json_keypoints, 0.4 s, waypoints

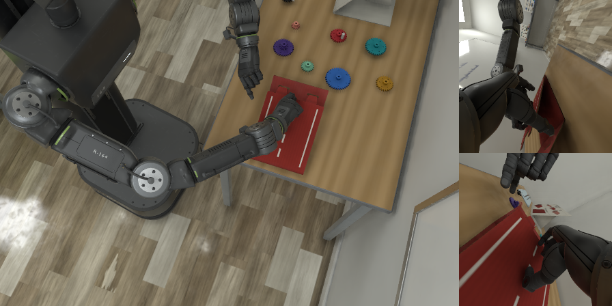R 559 194 57, 28 39 -88, -16 92 36, 32, tips 13 9 91, 13 70 92, 5 37 62, -9 33 56, -18 33 50. L 430 216 81, 56 -10 -83, -16 96 -22, 53, tips 12 6 105, 12 -83 106, 5 -37 62, -8 -34 55, -18 -33 50. Base. Camera 681 -347 1160, -19 30 -94, 87 49 -2
{"right": {"points": [525.6, 147.4, 162.5, 563.1, 170.4, 47.9, 554.9, 218.1, 66.5], "thumb": [12.9, 8.9, 90.9], "index": [12.6, 70.0, 91.8], "middle": [5.4, 36.7, 62.3], "ring": [-8.5, 33.4, 55.6], "little": [-18.1, 33.1, 49.7]}, "left": {"points": [363.3, 227.7, 179.7, 424.0, 251.3, 72.5, 436.0, 180.9, 88.8], "thumb": [12.4, 6.1, 104.6], "index": [12.3, -82.8, 105.7], "middle": [5.4, -36.6, 62.2], "ring": [-8.0, -33.8, 55.3], "little": [-17.9, -33.0, 50.0]}, "base": [0.0, 0.0, 0.000]}

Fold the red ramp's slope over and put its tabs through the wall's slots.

{"right": {"points": [533.8, 99.3, 135.7, 573.9, 105.4, 19.8, 565.3, 155.4, 31.2], "thumb": [13.3, 8.7, 90.9], "index": [11.8, 70.8, 91.8], "middle": [5.6, 36.3, 63.0], "ring": [-8.7, 33.3, 56.1], "little": [-17.9, 33.2, 49.6]}, "left": {"points": [423.7, 301.3, 205.2, 474.4, 304.3, 90.5, 486.6, 237.1, 117.7], "thumb": [12.4, 6.4, 104.6], "index": [12.1, -84.9, 105.7], "middle": [5.4, -36.6, 62.4], "ring": [-8.1, -33.4, 56.0], "little": [-17.8, -33.0, 50.3]}}
